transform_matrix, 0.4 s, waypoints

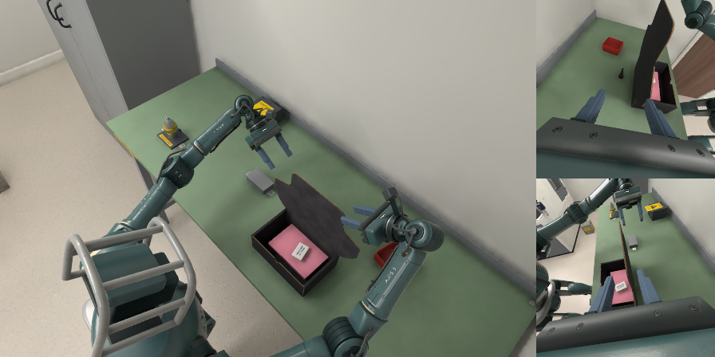R 563 -168 314, 1 82 -57, 100 -1 0, 40. L 621 158 217, -1 -83 -56, -100 1 -1, 68. Base. Camera 50 -397 1136, 42 45 -79, 73 -68 0
right matrix: 0.001 1.000 0.006 0.563 0.572 -0.005 0.820 -0.168 0.820 0.003 -0.572 0.314; gripper: 0.040
left matrix: -0.013 -1.000 -0.006 0.621 -0.560 0.012 -0.828 0.158 0.828 -0.008 -0.560 0.217; gripper: 0.068
base: 0.000 0.000 0.000

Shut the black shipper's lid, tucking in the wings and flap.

right matrix: 0.001 1.000 0.007 0.564 0.572 -0.007 0.820 -0.145 0.820 0.003 -0.572 0.297; gripper: 0.022
left matrix: -0.012 -1.000 -0.004 0.621 -0.561 0.010 -0.828 0.158 0.828 -0.007 -0.561 0.216; gripper: 0.051
